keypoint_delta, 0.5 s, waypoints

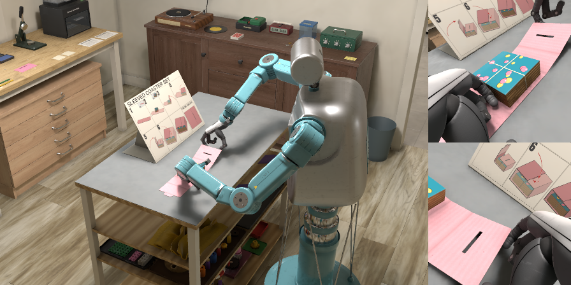R -8 1263 2089, 5 97 -26, -89 16 43, 37, tips 16 11 112, 15 83 113, 6 43 75. L -94 1291 1851, 35 91 22, 58 -2 -82, 36, tips 15 -12 113, 15 -81 114, 6 -43 75. Base. Camera 1297, 0 51 86, 100 1 0

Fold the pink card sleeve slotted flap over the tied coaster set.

R498502500496500503504499499t499500500i501499501m500500500 L501509501505498491500501498t500500500i498495501m500500500 B500500500
